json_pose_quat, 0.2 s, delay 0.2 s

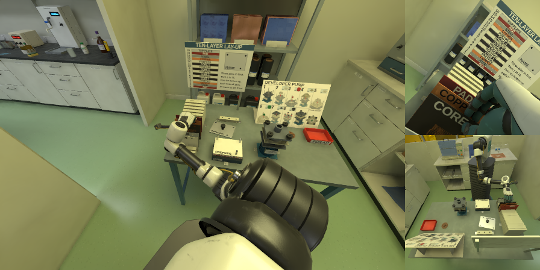R 498 -497 156, 23 -42 -88, 42 -77 48, 7, tips 15 36 125, 21 58 126, 4 58 125, -13 58 122, -27 61 109. Base. Head -52 46. Camera 42 -68 706, 43 -55 -72, -78 -62 0
{"arm": {"position": [0.498, -0.497, 0.156], "rotation": [0.238, 0.939, 0.240, 0.063], "gripper": 0.007, "thumb": [0.015, 0.036, 0.125], "index": [0.021, 0.058, 0.126], "middle": [0.004, 0.058, 0.125], "ring": [-0.013, 0.058, 0.122], "little": [-0.027, 0.061, 0.109]}, "base": [0.000, 0.000, 0.000], "head": [-0.902, 0.799]}

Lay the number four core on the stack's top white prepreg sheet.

{"arm": {"position": [0.498, -0.497, 0.153], "thumb": [0.016, 0.036, 0.125], "little": [-0.027, 0.060, 0.109]}}
